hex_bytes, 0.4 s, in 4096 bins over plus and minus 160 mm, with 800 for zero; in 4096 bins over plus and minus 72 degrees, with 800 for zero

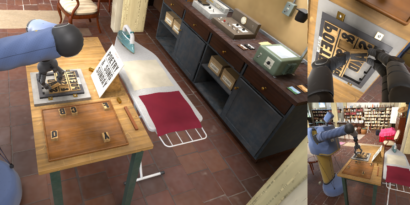R -423 974 1195, 12 99 12, -69 17 -70, 46, tips 0 -35 176, 15 34 178, -15 33 178. Base. Camera 1917, 12 64 76, 98 -18 0

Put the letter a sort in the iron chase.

44973683582F85A9B5CB0800800800800800800800800800800800800
